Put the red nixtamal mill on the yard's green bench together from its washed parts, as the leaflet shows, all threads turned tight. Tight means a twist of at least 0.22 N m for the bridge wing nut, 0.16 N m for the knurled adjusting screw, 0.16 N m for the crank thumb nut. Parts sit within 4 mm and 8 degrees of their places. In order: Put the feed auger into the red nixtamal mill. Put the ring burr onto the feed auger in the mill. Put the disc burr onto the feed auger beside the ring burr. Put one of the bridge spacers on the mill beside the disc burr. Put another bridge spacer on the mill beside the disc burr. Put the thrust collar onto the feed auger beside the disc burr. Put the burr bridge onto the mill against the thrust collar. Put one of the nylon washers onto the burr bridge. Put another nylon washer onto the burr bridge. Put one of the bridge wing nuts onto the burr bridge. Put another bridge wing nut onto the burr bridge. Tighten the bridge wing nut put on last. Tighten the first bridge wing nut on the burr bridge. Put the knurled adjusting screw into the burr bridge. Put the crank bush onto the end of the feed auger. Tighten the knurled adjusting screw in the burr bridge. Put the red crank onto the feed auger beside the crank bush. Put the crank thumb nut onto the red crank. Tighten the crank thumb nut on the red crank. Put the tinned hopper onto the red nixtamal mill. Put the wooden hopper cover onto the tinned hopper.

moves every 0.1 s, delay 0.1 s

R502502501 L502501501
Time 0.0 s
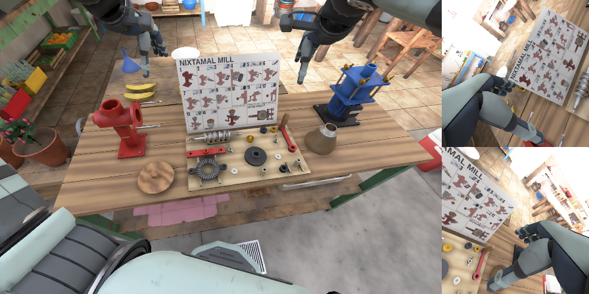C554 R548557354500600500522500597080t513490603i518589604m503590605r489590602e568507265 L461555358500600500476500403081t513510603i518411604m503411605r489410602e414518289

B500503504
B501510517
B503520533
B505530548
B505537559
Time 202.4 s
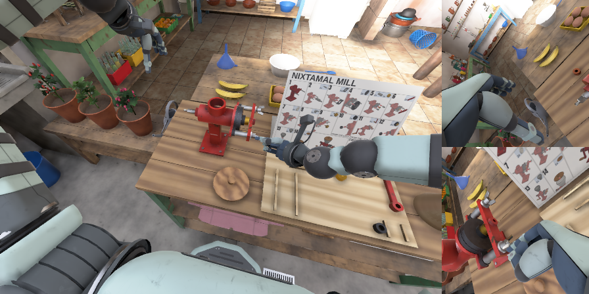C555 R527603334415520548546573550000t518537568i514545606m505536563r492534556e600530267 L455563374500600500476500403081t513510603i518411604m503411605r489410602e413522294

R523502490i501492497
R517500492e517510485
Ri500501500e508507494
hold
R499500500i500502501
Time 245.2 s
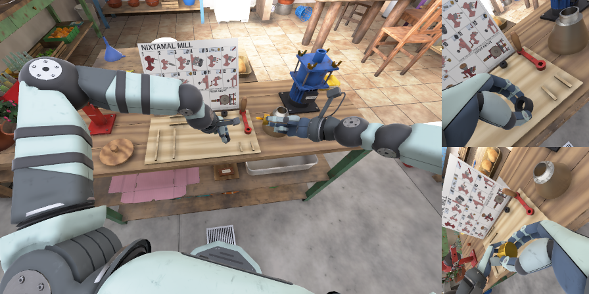C555 R534591342402499522513579559024t513523605i520560605m505560606r492536547e608538260 L503621350538591483502481402021t513479605i521445605m505446605r491465547e426544316

L475478492491495483500
L473476492492495484500
L470472490492495484500
L467469488491496483500
L464466487491496484500
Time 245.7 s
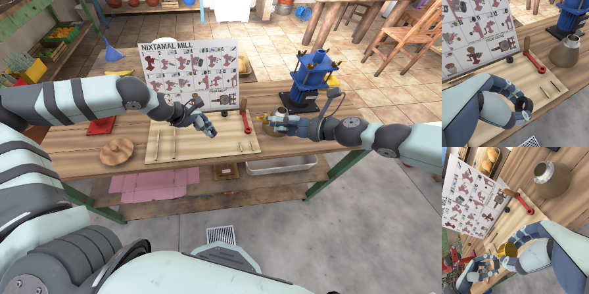C555 R534591342403499522513580559024t513523605i520560605m504560606r492536547e609538261 L490608345565571475503464407021t513479605i521445605m505446605r491465547e400550302

L463465487492496486500
L468468488494497489500
L475475490496498492500
L486486494497499496500
L496495498
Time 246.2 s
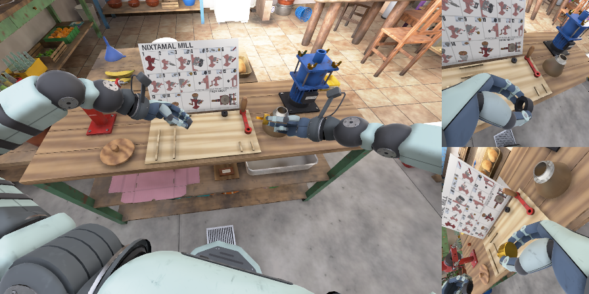C555 R534590343403499522513579559024t513523605i520560605m504560606r492536547e609538261 L472589340582550472499452412021t513479605i521445605m505446605r491465547e383559283

L501499500500500500500
hold
hold
Rt500516495m501492497 L500499498 B502505503
B506514508
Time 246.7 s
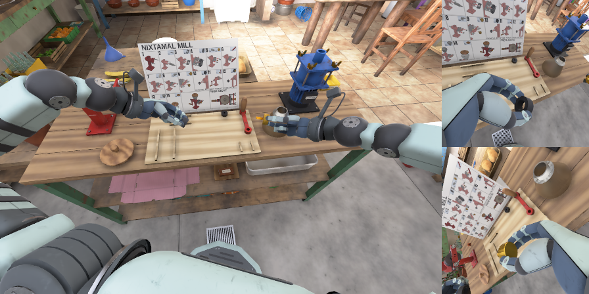C555 R534591343403499522513580559024t513523605i520560605m505560606r492536547e608538262 L472589340582549472499452412021t513479605i521445605m505446605r491465547e382559283

B509524515
R495500502500500499500 B513534520
B516543526
B519550530
B520555533
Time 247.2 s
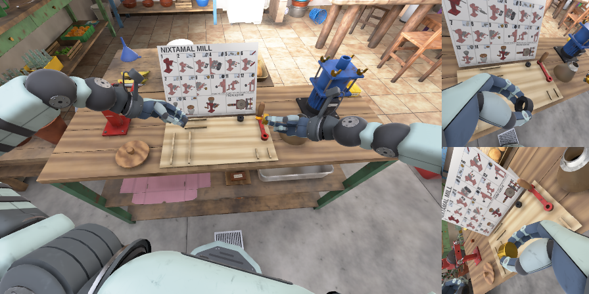C555 R534591343403499522513579559024t512523604i520560605m506560606r492536547e607538262 L471589340582549472499452412021t513479605i521445605m505446605r491465547e382559283

B521559535
B525564542
Rt502516495 B525562540
B524561536
B521558533
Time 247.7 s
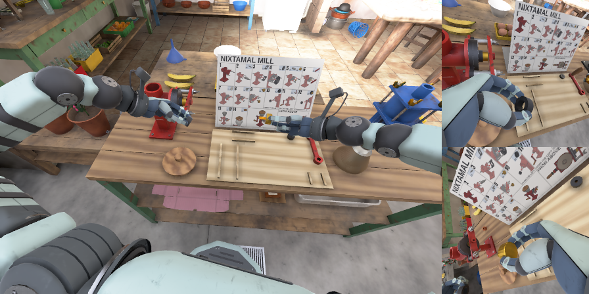C554 R538591345403500523514579559024t512523604i520560605m506560606r492536547e614540264 L476589342582549471498452412021t513479605i521445605m505446605r491465547e389558288

B518557532
B515552527
B514543524
B512533520
B509524516
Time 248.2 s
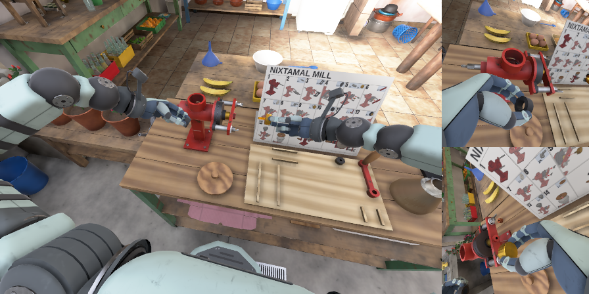C555 R535591342403499522513580559024t513523604i520560605m506560605r492536547e607538261 L473589339582550471499451413021t513479605i521445605m505446605r491465547e381559282

B506514510
hold
hold
hold
hold
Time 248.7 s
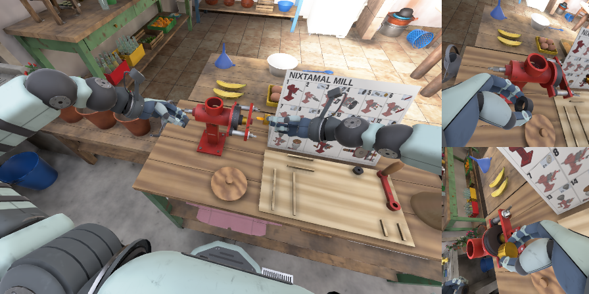C555 R535590342403500522513579559024t513523604i520560605m506560605r492536547e609538260 L473589339582549472498452412021t513479605i521445605m505446605r491465547e383559283

hold
Rt503516495
hold
hold
R509513505503500499500 L490501513497498494500
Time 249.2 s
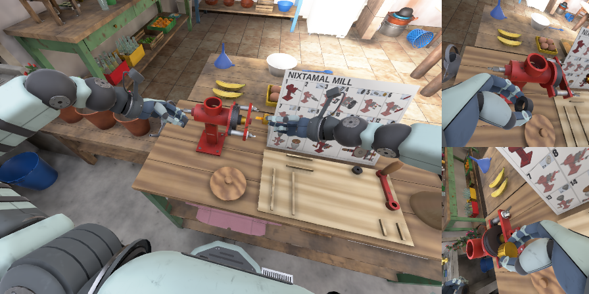C555 R534590343403500522513579559024t514523604i520560605m506560605r492536547e609538261 L472589340582549472498452412021t513479605i521445605m505446605r491465547e383559282

R516527512506500498500 L477503527494497488500
R517534517508500498500 L470508535492496486500
R514534518508501498500 L469513537492496485500
R500523513506501499500 L470519536493496485500
R485509508 L471524534493495485500
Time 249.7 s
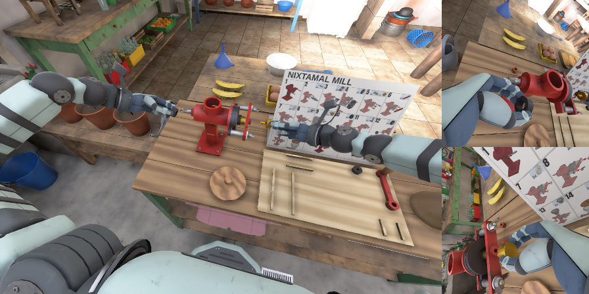C555 R541605350403500523516572568024t514523605i520560605m506560605r492536547e608549269 L459593356593526472491442419021t513479605i521445605m505446605r491465547e383563284

R486501503 L472528532493495485500
R495500500 L477530529494496487500
L497523517495497491500
L516512505
L516503499499499498500
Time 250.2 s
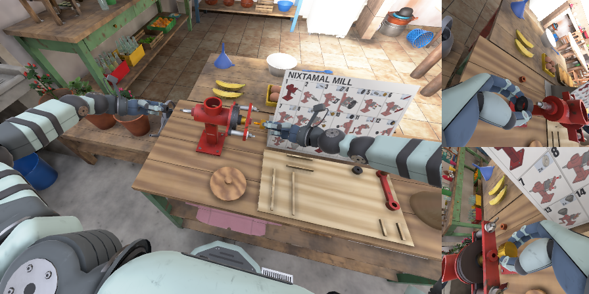C555 R537607352403500523516571569024t514523605i520560605m506560605r492536547e607549271 L450606370597502476483436425021t513479605i521445605m505446605r491465547e388567291

hold
Rt500516495
hold
R500499499
hold
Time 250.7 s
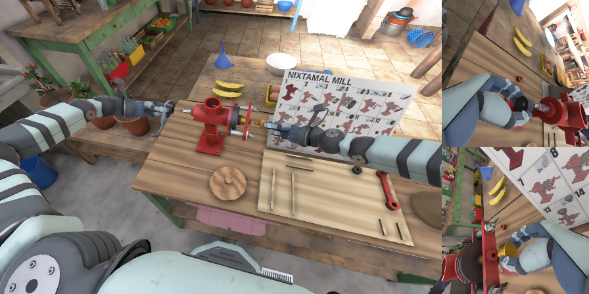C555 R536607352403500523516571569024t513523604i520560605m506560605r492536547e607549271 L454607370597500477482436426021t513479605i521445605m505446605r491465547e388568292

L502499498
L503499498
hold
hold
hold
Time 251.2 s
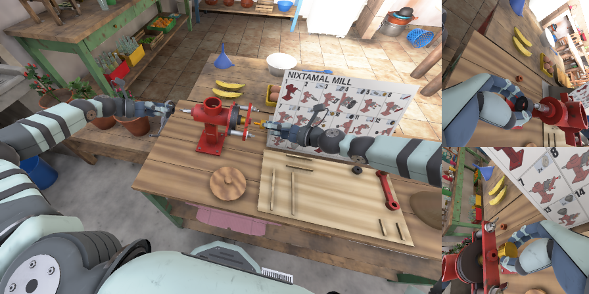C555 R536607352403500523516571569024t513523604i520560605m506560605r492536547e607549271 L454607370597500477482436426021t513479605i521445605m505446605r491465547e388568292

R498498500500501500500
R496496501500502500500
hold
R498498499
hold
R499499499
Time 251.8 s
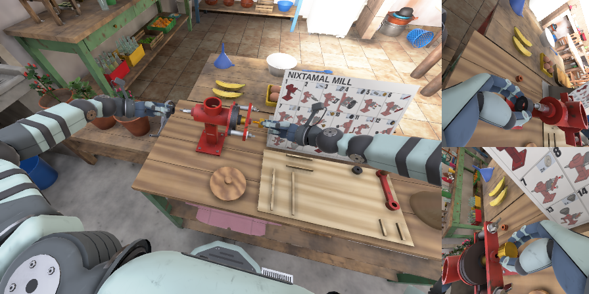C555 R535606353403500525517571568024t513523604i520560605m506560605r492536547e606548272 L454607370597500477482436426021t513479605i521445605m505446605r491465547e388568292

R498500499
R497500500
R496499500
R496499500
hold
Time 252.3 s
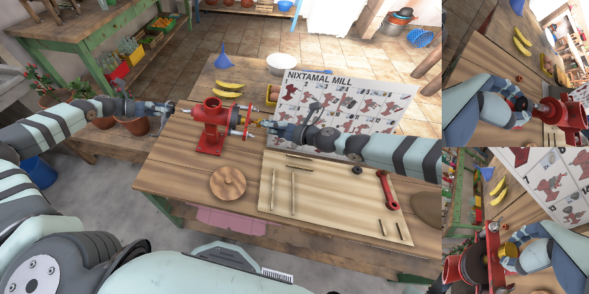C555 R533606353403500525518571568024t513523604i520560605m506560605r492536547e605548273 L454607370597500477482436426021t513479605i521445605m505446605r491465547e388568292

hold
hold
hold
R497499499
R493499500
R492500501
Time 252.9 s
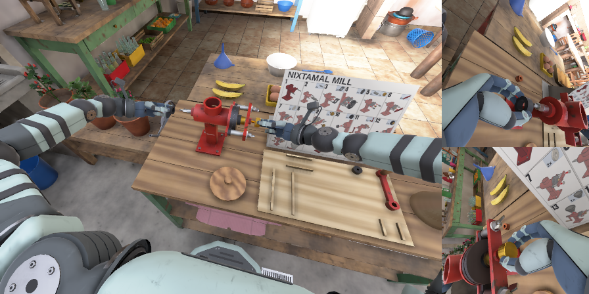C555 R532606353403500525517571568024t513523604i520560605m506560605r492536547e604548273 L454607370597500477482436426021t513479605i521445605m505446605r491465547e388568292

R495500501498500501500
R499500500486500504500
R500501500474500506500t502517495
R500502500468500507500
R500502500466501508500
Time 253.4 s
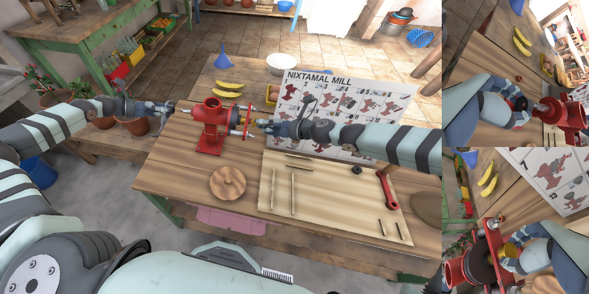C555 R530606354403500525512587548024t513522605i520559605m506559605r492536547e602547276 L454607370597500477482436426021t513479605i521445605m505446605r491465547e388568293

R500503499465501508500 Lt502482495m500507498r500499499
R500503499468500507500
R500503499479500504500t503518495m499495498
hold
hold
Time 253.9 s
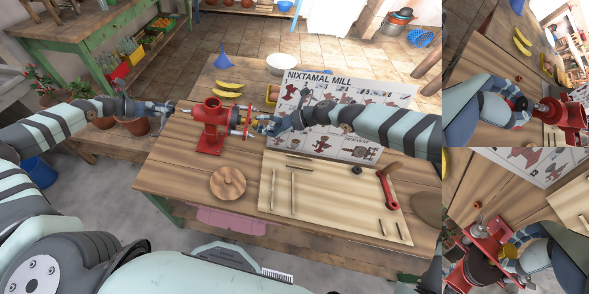C555 R530606355403501525501600500024t513521605i520557605m505558605r492536547e598547279 L454607371597500477482436426021t513479605i521445605m505445606r491464546e388568293

hold
Rt502518495i499496499m500496499 L500499499
Rt501508499i499504501m500501500r500498503
Rt501493502i500517502m500511502r500496522
Rt500478501i499526501m499525502r498516549
Rt500474499i498525498r496547550
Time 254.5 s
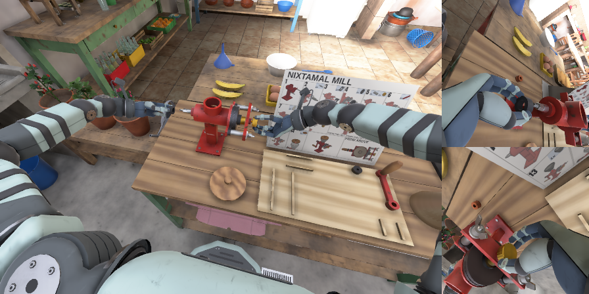C555 R530607354403501525501600500048t514512607i519574607m505570607r492531573e598548280 L454607370597500477482436426021t513479605i521445605m505445606r491464546e388568293

Rt499479497m499515500r497557530
Rt499487497i499506498m499511498r500535507
Rr501513499
Rt500497499r501507499
R502497503501499500500t500506501i500496501m500497500r500500499
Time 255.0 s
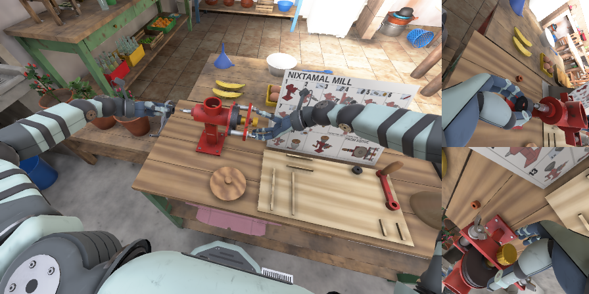C555 R530607354403501525501600500080t512490603i517588604m503589605r489585603e598547279 L454607370597500477482436426021t513479605i521445605m505445606r491464546e388568292

R505494511502499501500t500509501i500493501m500492500r500494499
R506491515502498501500t500508501i500491500m500490500r500490499
R506490516502498500500t500505500i500493499m500490500r500496500
R504492513502499500500t500505500m500495500r500496500
R502496505i500501499m500497500
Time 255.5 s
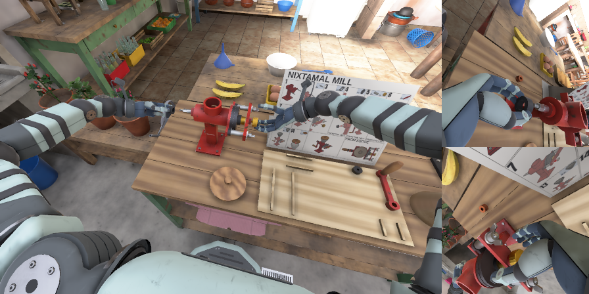C555 R532603361403500523501600503064t513500605i517576606m503578605r490579602e595549282 L454607370597500477482435426021t513479605i521445605m505445606r491464546e388568292

Rt500501500i501500500
Rt500506500i500496500m500497500
R501494499t500501500i500499500m500499500
R501485499
R500484494
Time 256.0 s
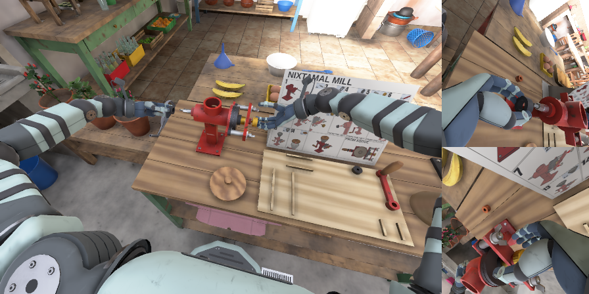C555 R532601362403500523500600503057t513504605i517574605m503575605r490577602e595549282 L454607370597500477482436426021t513479605i521445605m505445606r491464546e388568292

R497491486
R495497480r499493501
R494498476r498492501
R491498474r498491501
R491496475m496492500r498493500
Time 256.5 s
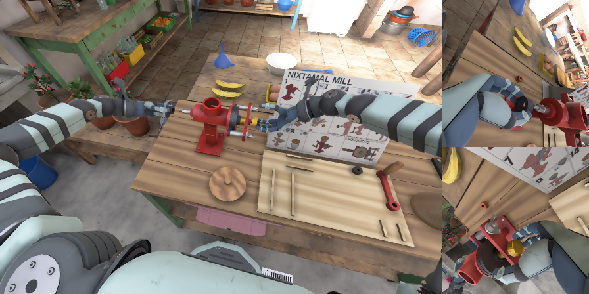C555 R531599355403501524502600504064t513503604i518577605m506583605r490577602e597544277 L454607370597500477482435426021t513479605i521445605m505445606r491464546e387568291

R491501481m498490500r500499500
R494512492i498494501m499493500r500502500
R498515511i498493501m500499500 Lt503482495i498510497m500508497
R504508535m500502500r500502500
R508496538i500499500
